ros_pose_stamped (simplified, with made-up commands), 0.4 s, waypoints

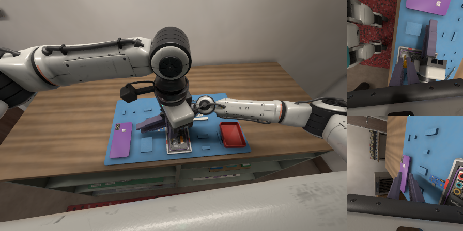R 417 80 56, 4 90 -43, -2 -43 -90, 20. L 343 -31 133, 1 0 -100, 96 28 1, 10. Base. Head -8 54. Camera 142 -10 506, 58 -8 -81, -13 -99 0
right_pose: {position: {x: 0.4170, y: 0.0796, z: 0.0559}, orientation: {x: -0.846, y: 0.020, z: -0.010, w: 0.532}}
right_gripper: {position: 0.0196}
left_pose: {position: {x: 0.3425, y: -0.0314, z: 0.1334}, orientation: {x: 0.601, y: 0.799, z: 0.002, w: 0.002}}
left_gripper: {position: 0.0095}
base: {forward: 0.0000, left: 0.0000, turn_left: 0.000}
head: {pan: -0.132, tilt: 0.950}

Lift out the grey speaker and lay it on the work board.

right_pose: {position: {x: 0.4170, y: 0.0797, z: 0.0559}, orientation: {x: -0.847, y: 0.020, z: -0.010, w: 0.532}}
left_pose: {position: {x: 0.3427, y: -0.0304, z: 0.1324}, orientation: {x: 0.601, y: 0.799, z: 0.002, w: 0.002}}
left_gripper: {position: 0.0000}
head: {pan: -0.134, tilt: 0.949}
